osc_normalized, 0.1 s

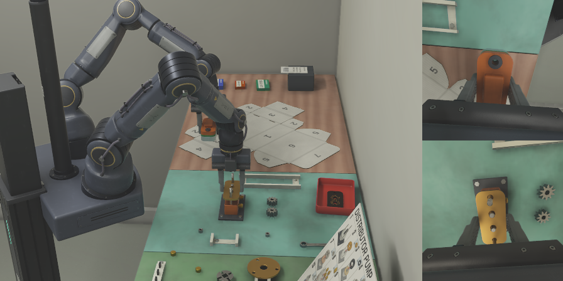R 389 -301 934, 0 0 -100, 82 -57 0, 48. L 461 -35 998, 0 0 -100, -82 57 0, 48. Base. Camera -436 -1711 1911, 42 79 -45, 87 -49 -3

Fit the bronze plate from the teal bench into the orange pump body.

[-0.001, -0.002, -0.039, 0.000, 0.000, 0.000, 0.31, 0.000, 0.000, 0.000, 0.000, 0.000, 0.000, 0.31, 0.000, 0.000, 0.000]
